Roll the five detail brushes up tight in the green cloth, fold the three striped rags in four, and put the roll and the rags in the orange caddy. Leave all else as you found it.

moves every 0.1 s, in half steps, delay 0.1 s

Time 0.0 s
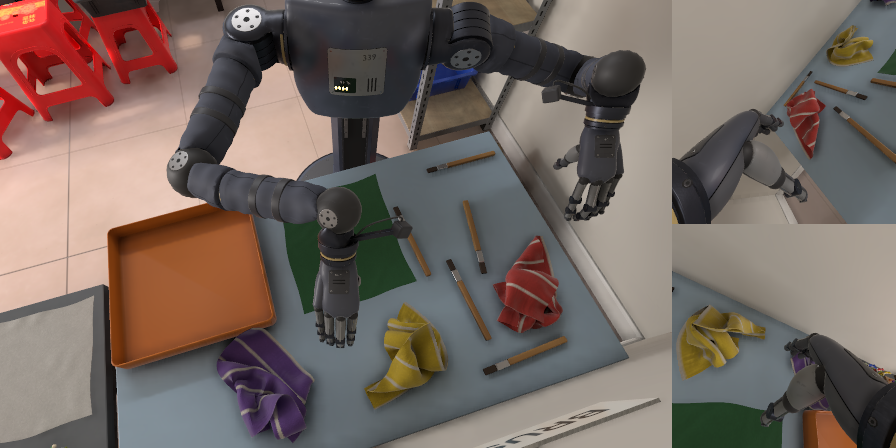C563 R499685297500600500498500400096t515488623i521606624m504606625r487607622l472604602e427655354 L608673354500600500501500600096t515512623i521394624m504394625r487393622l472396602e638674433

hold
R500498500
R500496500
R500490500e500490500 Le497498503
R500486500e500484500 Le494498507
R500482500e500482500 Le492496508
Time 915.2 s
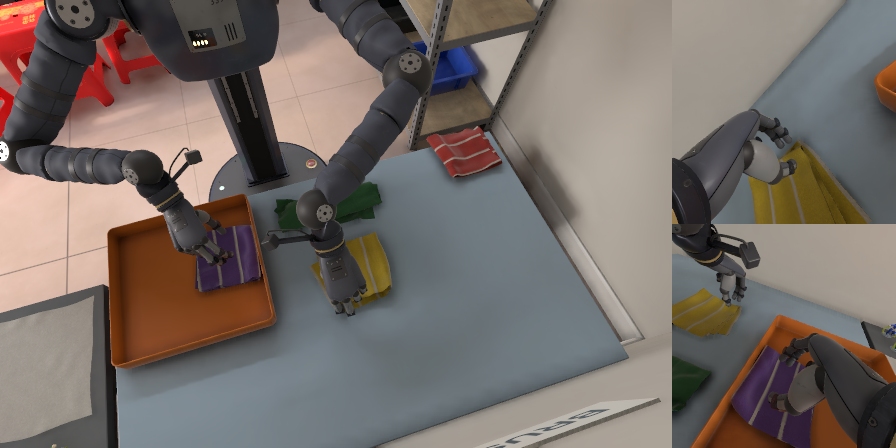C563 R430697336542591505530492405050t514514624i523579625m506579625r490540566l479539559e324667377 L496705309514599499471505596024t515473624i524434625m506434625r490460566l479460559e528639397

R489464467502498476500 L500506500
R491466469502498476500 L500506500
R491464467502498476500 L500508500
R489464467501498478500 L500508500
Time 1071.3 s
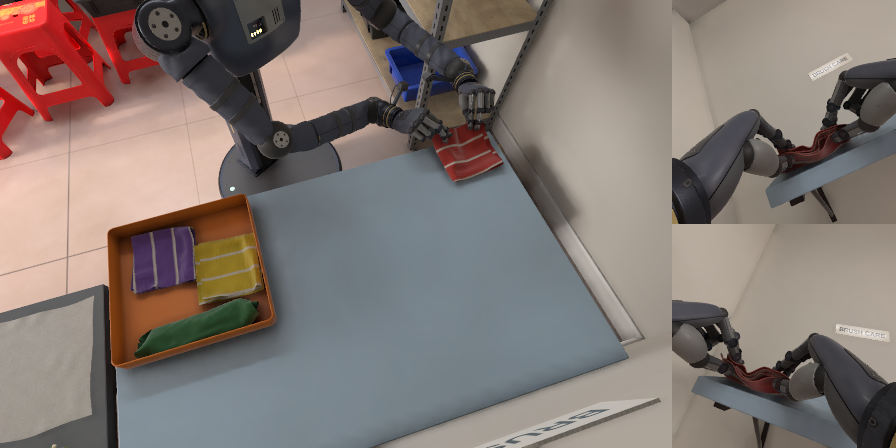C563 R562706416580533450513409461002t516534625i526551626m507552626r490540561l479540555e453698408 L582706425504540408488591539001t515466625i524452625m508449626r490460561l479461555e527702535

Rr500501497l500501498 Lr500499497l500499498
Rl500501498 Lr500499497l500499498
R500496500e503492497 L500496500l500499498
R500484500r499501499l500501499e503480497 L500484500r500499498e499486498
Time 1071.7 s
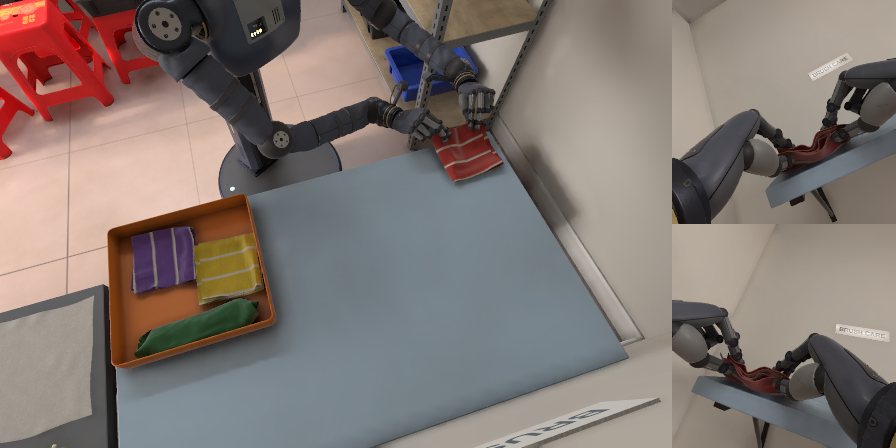C563 R562706416580533450513409461002t516534625i526551626m507552626r490541557l479541552e453698408 L582706425504540408488591539001t515466625i524451625m508448627r490459558l479460553e527702535

R500468500l500501499e500466498 L500468500l500499499e499470498
R498454500r500501499e499458498 L498454500r499499499e502458500
R498446500r500502499e499456496 L498446500r499498499e503454503
R500452500e499458498 L500452500e502456500
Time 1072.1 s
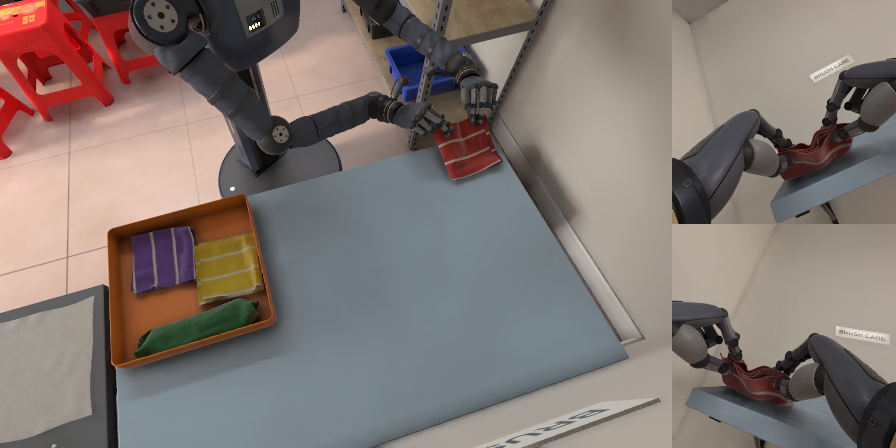C563 R562700416580532450513409461002t516534625i526551626m507552626r490541556l478542551e454691407 L582700425504540408488591539001t515466625i524451625m508448627r490458556l478459551e527696535

R500458500e500458500 L502458500e500458500
R500458500e500458500 L500460500e500458500
R500458500e500458498 L500458500e500458500
R500462500e500460500 L500460500e500460498
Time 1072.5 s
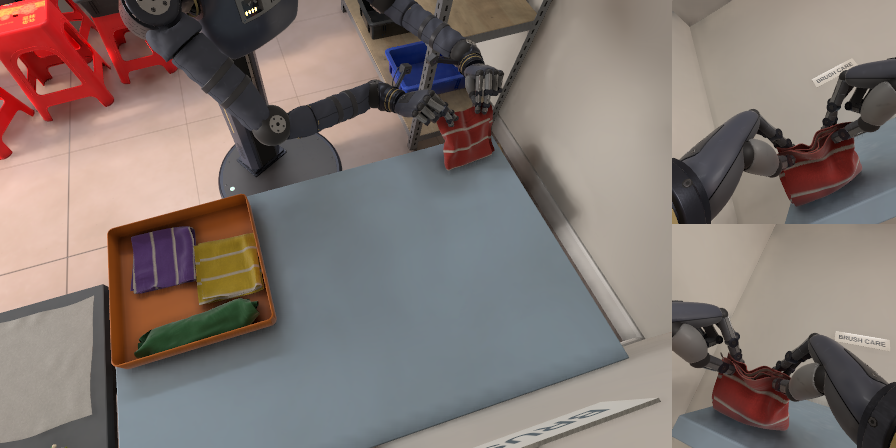C563 R562690416580533450513409461002t516534625i526551626m507552626r490543556l478542551e454682407 L582690425504540408488591539001t515466625i524451625m508448627r490457556l478459551e527687535

R500472500e499462504 L500472500e497464495
Re499478504 L500488500e497478495
R500498500
hold
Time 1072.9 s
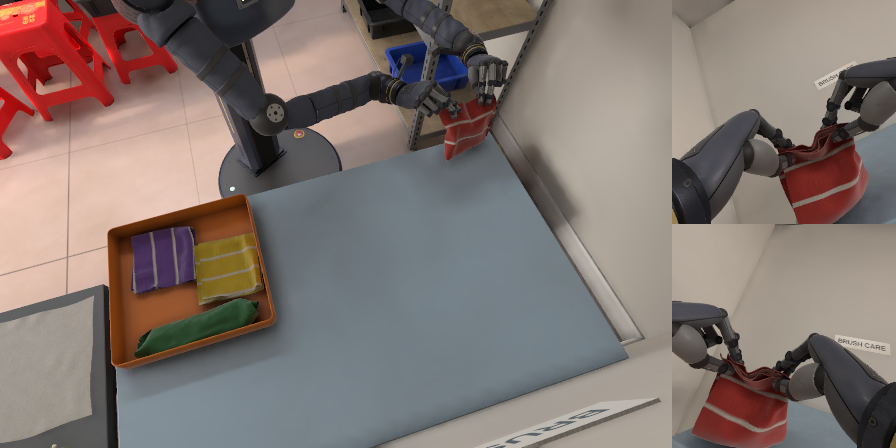C563 R562684416580532450512409461002t516534625i526551626m507552626r490543556l478542551e454674407 L582684425504540408488591539001t515466625i524451625m508448627r490457556l478459551e527680535

hold
hold
hold
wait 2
R498496500502498500500 L498496500500500502500
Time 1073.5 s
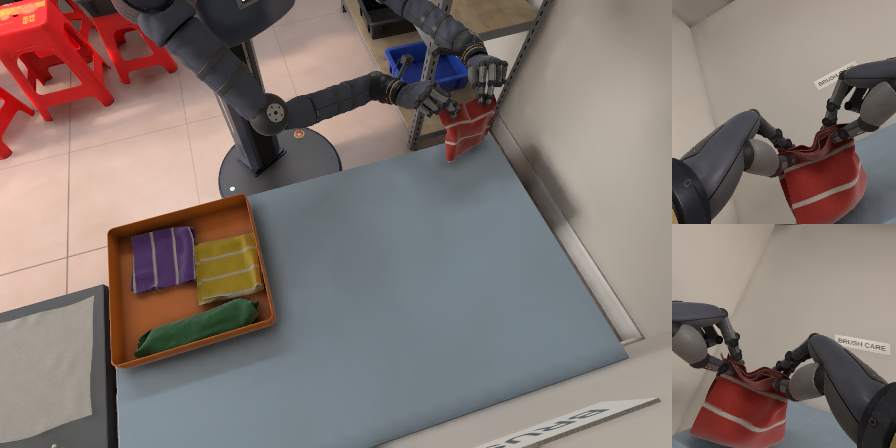C563 R562684416580533450513409461002t516534625i526551626m507552626r490543556l478542551e454675407 L582684425504540408488591539001t515466625i524451625m508448627r490457556l478459551e527680535

R495490497504496501500 L494490499501498502500
R493484494503494503500 L491484496505494505500
R491478494505494505500 L489480495507492506500
R486474491508492508500 L483474494508492508500
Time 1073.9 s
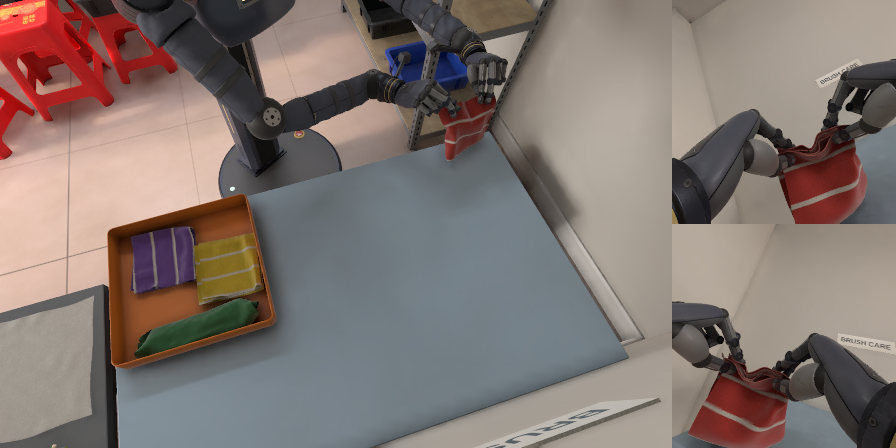C563 R561682415581535453515410459002t516534625i526551626m507552626r490543556l478542551e452675404 L581681424505542409484590540001t515466625i524451625m508448627r490457556l478459551e527679537

R480468487510488510500 L477470493508490510500
R473464482510486510500 L472464489510486510500
R466462478512486511500 L462464487512486511500
R460464476511486513500e459484437 L456464486514486511500
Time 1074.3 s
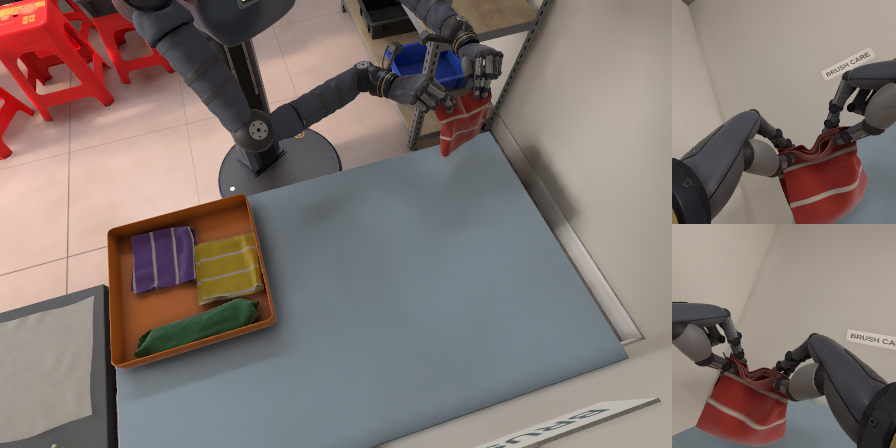C563 R556675412581545463526415454002t516534626i526551626m507551626r490543556l478542551e447674395 L576675422510549413474585545001t515466625i524451625m508448627r490457556l478459551e528675543

R456464476511484513500e457480437 L454464485513484513500
R452468475512484511500e452480440 L450468486511484513500
R449474472512486511500e449480445 L446474485512486511500
R447478471511486513500e447476447 L444478483512486511500
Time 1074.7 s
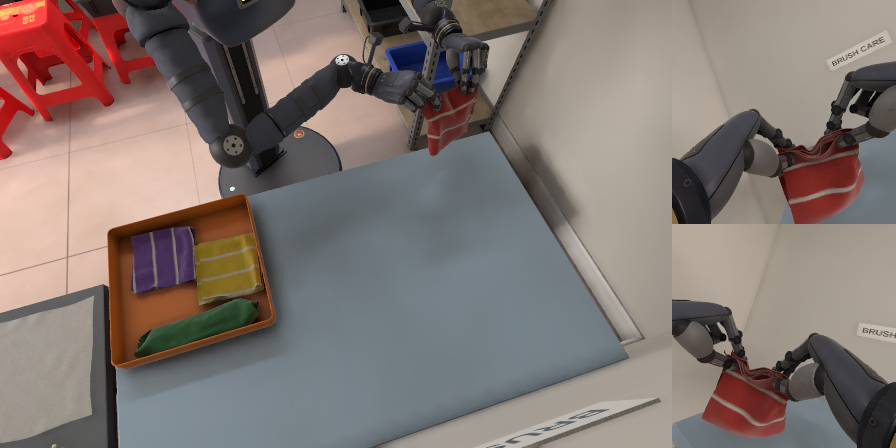C563 R546668408580555477539422451002t516534626i526551626m507551625r490543556l478542551e437670381 L565668419514558419461578549001t515466625i524451625m508448627r490457556l478459551e536665549

R449480472511486513500e444472448 L442480483511486513500
R449484472513486513500e442468450 L440484482513486513500
R448486469514486511500e439464451 L440486482514484511500
R448488469512486511500 L440490482514484511500
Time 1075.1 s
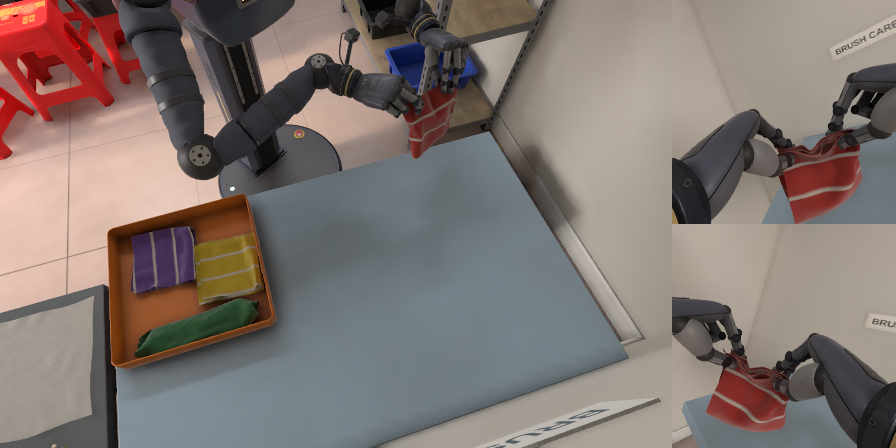C563 R535665402576564491551431449002t516534626i525551626m507551625r490543556l478542551e424664370 L553664416517566427448569551001t515465625i524451625m508448627r490457556l478459551e541660545

R448490469511484513500 L439492482513486513500
R447492471511484513500 L439492482513486513500
R447494471511486513500m499492496 L439492482512486511500
R449494472511486513500 L439494482512486511500e489532415
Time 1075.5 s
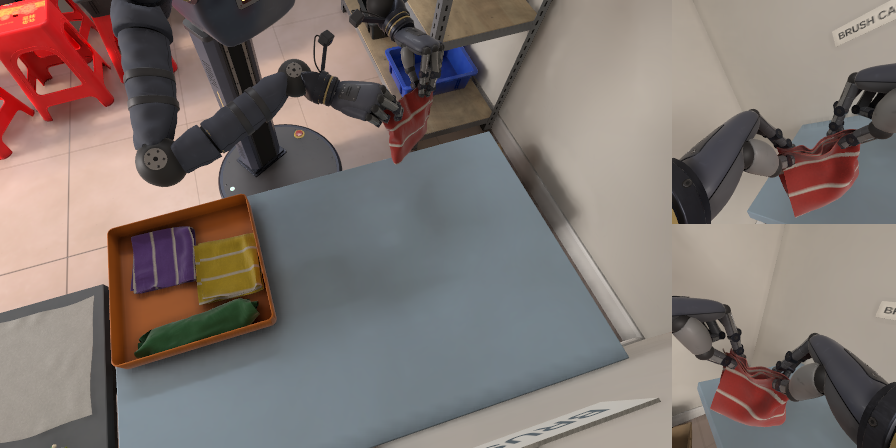C563 R523663396570571505563441449002t516534626i525550626m507551625r490543556l478542551e409656361 L539663412518574436437559551001t515465625i524451625m508448627r490457556l478459551e542666531

R449496472512486511500 L440494482512486511500e486528411
R449496472512488511500 L441496480512486511500e478526407
R449496472510488510500 L439498480510488510500e472524407
R449498474508488510500 L439498482510488509500e467520410
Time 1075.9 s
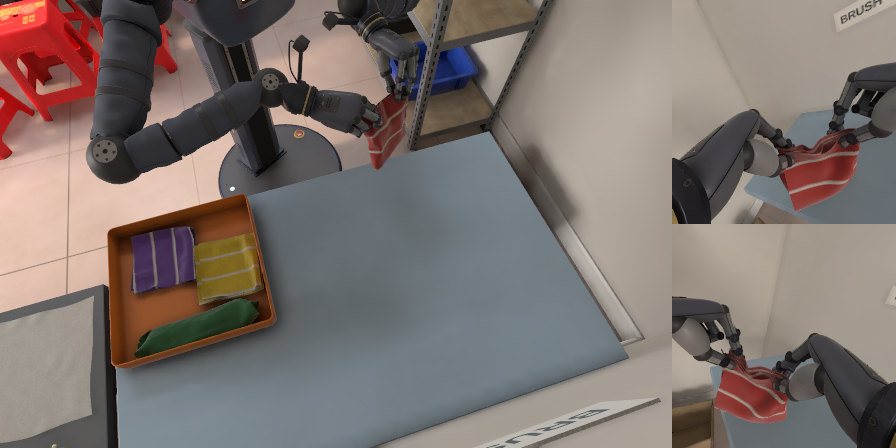C563 R512662391563575518572451451002t516534626i525550626m507551625r490543556l478542551e394645356 L526662409517581444427549548001t515465625i524451625m508448627r490457556l478459551e538672512

R449500474508490510500 L439498482508490508500e464516414
R451498474508490508500 L440498482508490508500e461510419
R452500477508490508500 L442498483508490508500e460506423
R458500478506492508500 L448498484506492508500
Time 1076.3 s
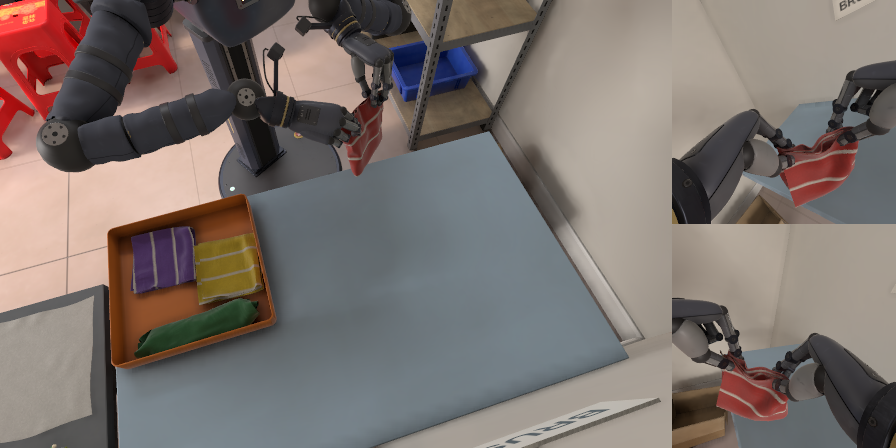C563 R500662385556578527579459454002t516534626i525550626m507551625r490543556l478542551e380635355 L513662405516585450421541545001t514465625i524451625m508448627r490457556l478459551e530676494

R463500481506494508500 L454500485507494506500
R471500485505494505500 L466500488505494505500
R478500487503494505500 L473500492505494505500
R484500490 L481500496
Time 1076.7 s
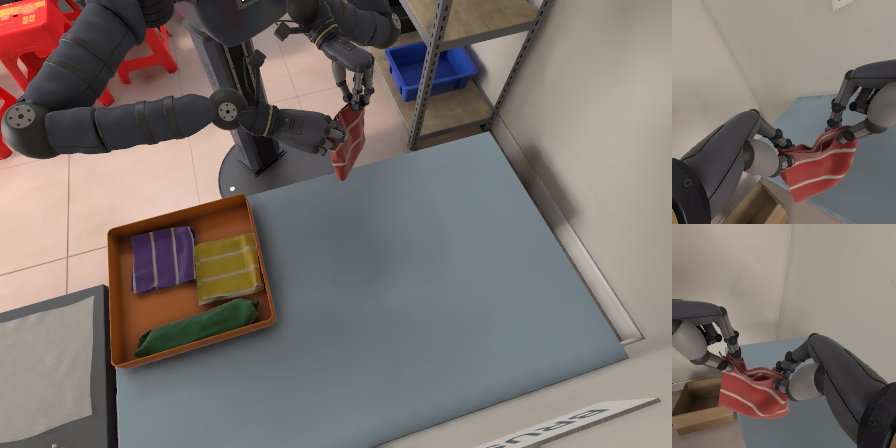C563 R492662382551579533583464457002t516534626i525550626m507551625r490543556l478542551e370627357 L503662402515588455417536543001t514465625i524451625m508448627r490457556l478459551e523677482

R489498495501498502500 L486498497
hold
R500500500 L498500500
hold
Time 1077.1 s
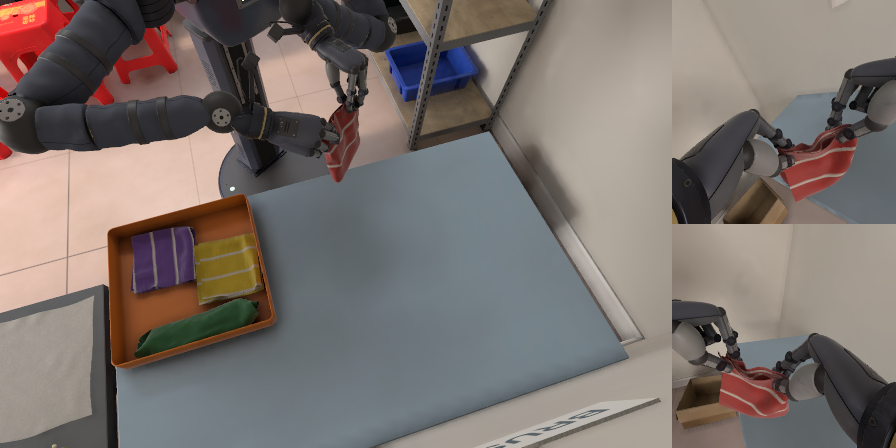C563 R490662381550580534584466458002t516534626i525550626m507551625r490543556l478542551e368625358 L501662402515588456416535542001t514465625i524451625m508448627r490457556l478459551e520677478

hold
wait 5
B500500499
B501500493
B503500483
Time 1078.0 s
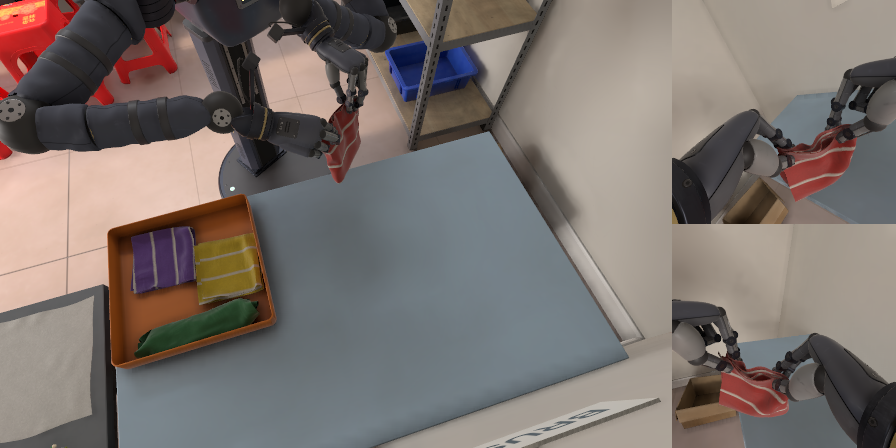C563 R490662380550580534584466457002t516534626i525550626m507551625r490543556l478542551e368625358 L501662401514588456416535542001t514465625i524451625m508448627r490457556l478459551e520677478

B506500471
R499500498 L499500498 B508500459
R497500497 B509500449
L499500498 B511499441
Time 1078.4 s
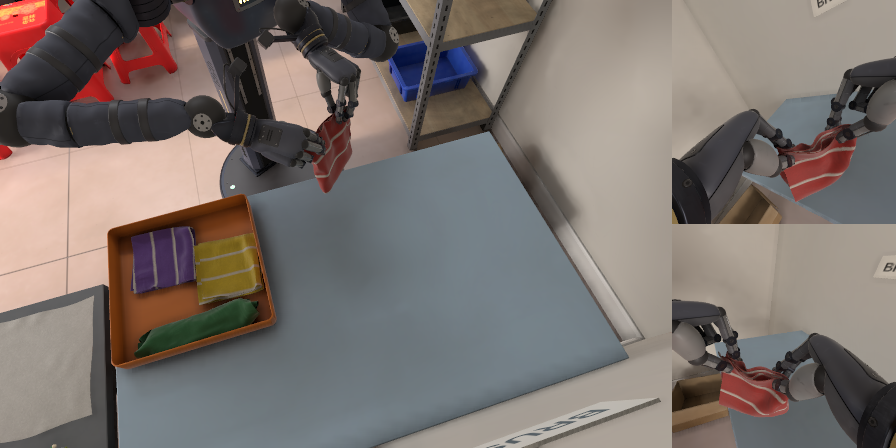C563 R482662373553580529579466449002t516534626i525550626m507551625r490543556l478542551e359625361 L494662392510588454421535550001t514465625i524451625m508448627r490457556l478459551e521677469

B512499435
L498500500 B513499429
B514499425
B515499423
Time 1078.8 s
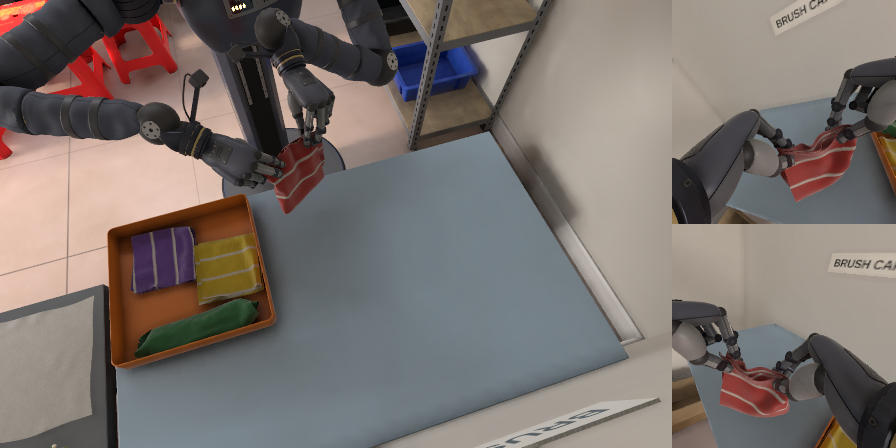C563 R461662360558580518567466434002t515534626i525550626m507551625r490543556l478542551e340625373 L477662377500588453433535565001t514465625i524451625m508448627r490457556l478459551e519677447

R498500500 B515499422
B514499423
B514499426
B513499431
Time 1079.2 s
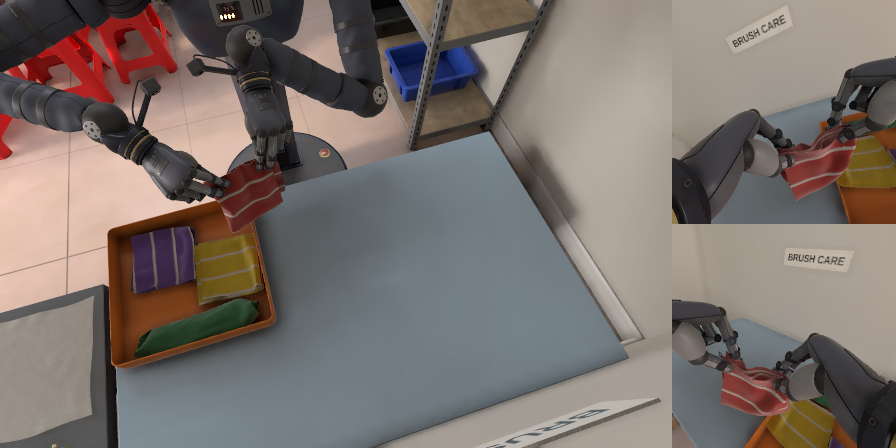C563 R434662350560580504550466421002t515534626i525550626m507551625r490543556l478542551e320624392 L454662363490588455450535579001t514465625i524451625m508448627r490457556l478459551e511677422

B512499437
R502500500 B510499444
B509499454
B507499464
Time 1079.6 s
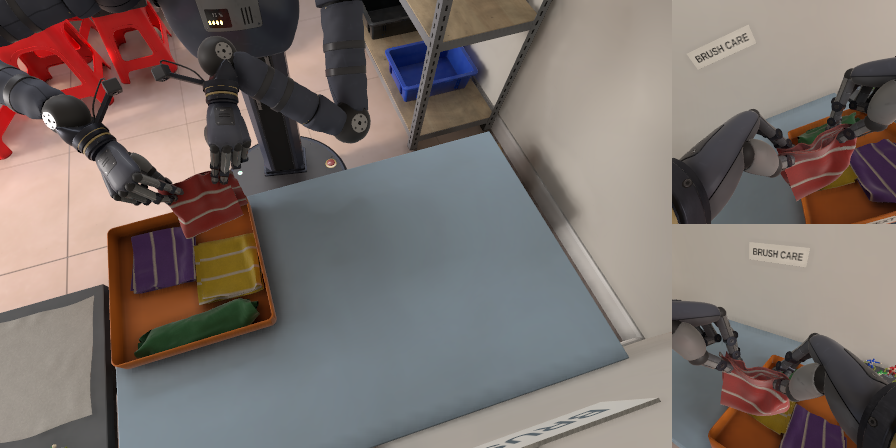C563 R413662348560580493535466413002t515534626i525550626m507551626r490543556l478542551e307625410 L434662356482589457465535587001t514465625i524451625m508448627r490457556l478459551e501677403

B505500475
R504500501 L504500501 B502500486
R504498501
R504498501 L504498501
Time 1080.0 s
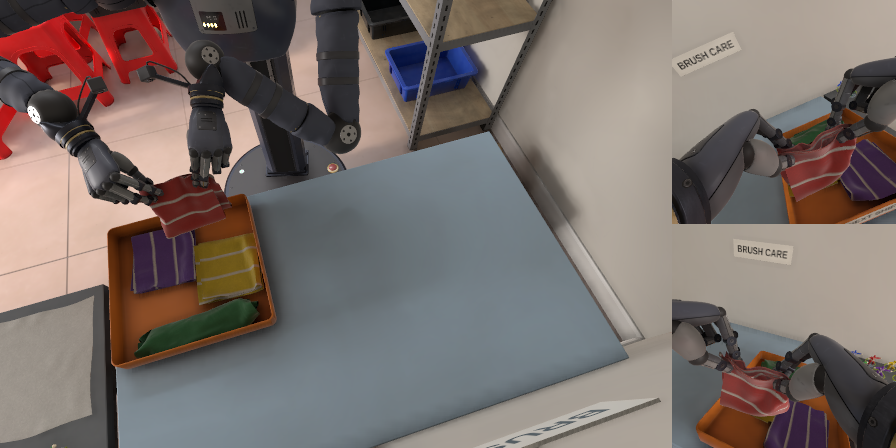C563 R405662348560580489529466411002t515534626i525550626m507551626r490543556l478542551e303625419 L427662355479589459471535589001t514465625i524451625m508448627r490457556l478459551e495677395

hold
hold
hold
hold
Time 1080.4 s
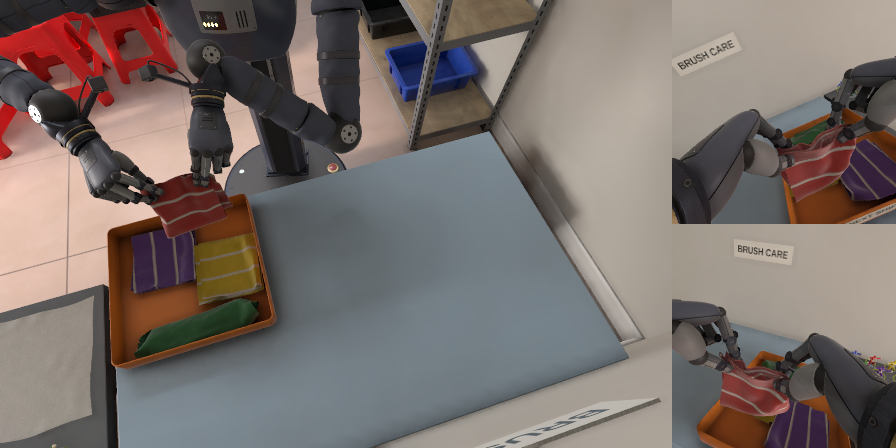C563 R405662348560580489529466411002t515534626i525550626m507551626r490543556l478542551e303625419 L428662355479588459471535589001t514465625i524451625m508448627r490457556l478459551e495677396

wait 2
R500502502 L500504502
R497506503 L498508501
R494512509502500500500 L497514503502500500500
R493518513 L497518505504500501500
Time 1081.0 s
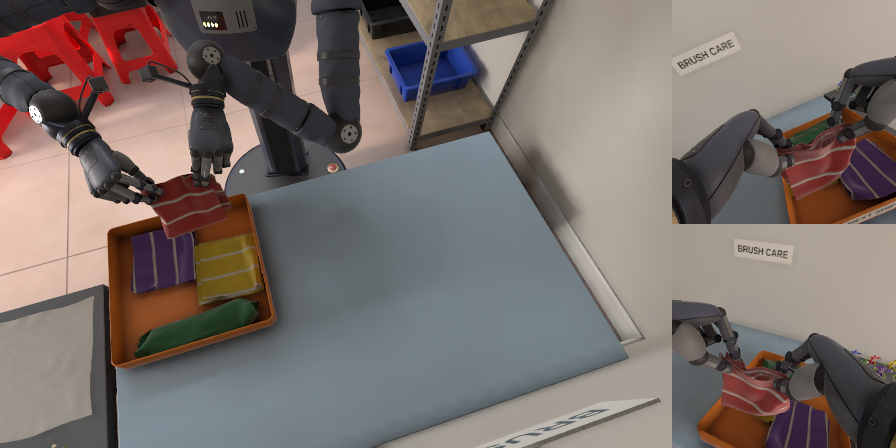C563 R405663348560580489529466411002t515534626i525550626m507551626r490543556l478542551e303625419 L427663355479588459471535589001t514465625i524451625m508448627r490457556l478459551e495677396

R491524514504502501500 L494524507504502501500
R488526516503502503500 L494528509504502501500
R490528516503500503500 L494530509506500501500
R493528515504500501500 L494530507506500501500
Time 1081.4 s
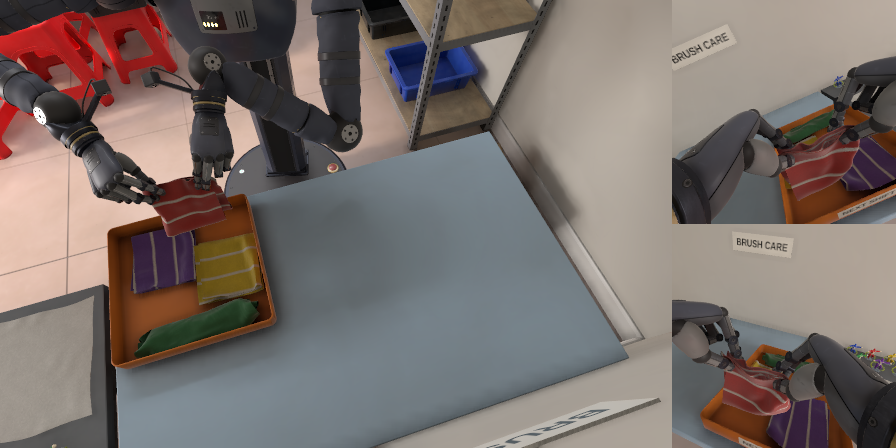C563 R403668351559580490529468410002t515534626i525550626m507551626r490543556l478542551e302625422 L426668357478589461472532590001t514465625i524451625m508448627r490457556l478459551e496679399

R491528510506500501500 L495530505506500501500
R494528507506500501500 L497530503506500501500
R497528503505500503500 L500532502506500501500e514508511
R500528498507500504500 L502532499505500503500
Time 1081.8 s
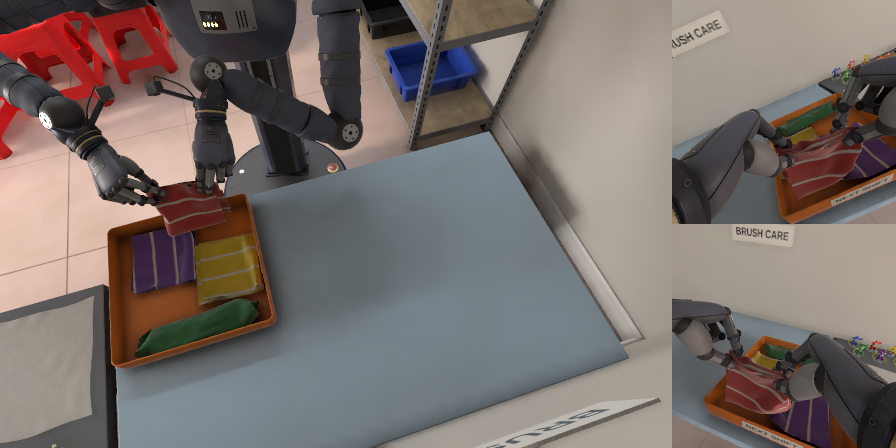C563 R401674353558581493529472408002t515534626i525550626m507551626r490543556l478542551e301626423 L425675358477591465471528592001t514465625i524451625m508448627r490457556l478459551e497682402

R504524491508500502500 L504526491507500504500
R507520485508500502500 L506522485510500502500
R507514477509500504500 L507518479510500502500
R509510471509500504500 L508514475509500504500
